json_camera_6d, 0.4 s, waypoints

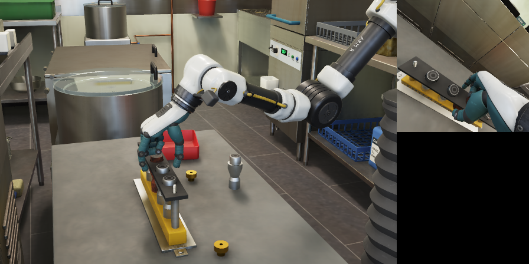R -84 71 1045, -1 94 34, -96 9 -28, 37, tips 15 11 124, 15 82 125, 6 44 74, -10 40 66, -21 39 60. Base. Camera 538, 0 -94 -34
{"arm": {"position": [-0.084, 0.071, 1.045], "rotation": [0.291, 0.328, -0.899, -0.957, 0.094, -0.275], "gripper": 0.037, "thumb": [0.015, 0.011, 0.124], "index": [0.015, 0.082, 0.125], "middle": [0.006, 0.044, 0.074], "ring": [-0.010, 0.040, 0.066], "little": [-0.021, 0.039, 0.060]}, "base": [0.000, 0.000, 0.000]}

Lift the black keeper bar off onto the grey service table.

{"arm": {"position": [-0.087, 0.074, 1.046], "rotation": [0.291, 0.327, -0.899, -0.957, 0.094, -0.275], "gripper": 0.027, "thumb": [0.015, 0.018, 0.124], "index": [0.015, 0.073, 0.125], "middle": [0.006, 0.044, 0.073], "ring": [-0.010, 0.040, 0.066], "little": [-0.021, 0.039, 0.060]}, "base": [0.000, 0.000, 0.000]}
